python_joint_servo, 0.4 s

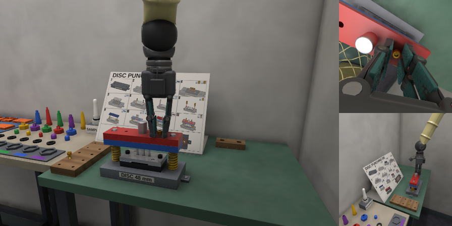R joints 153 19 -8 130 -33 -25 14, 540 -358 941, -2 1 -100, 1 -100 -1, 19. Torso joints 634. Base. Camera 21 -428 1114, 97 8 -24, 8 -100 0
arm.servo_j([2.666, 0.340, -0.139, 2.262, -0.582, -0.428, 0.243])
arm.gripper.move(0.019)
torso.move(0.634)
base.move(0.000, 0.000, 0.000)

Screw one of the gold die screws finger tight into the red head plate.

arm.servo_j([2.683, 0.526, -0.041, 2.263, -0.941, -0.561, -0.341])
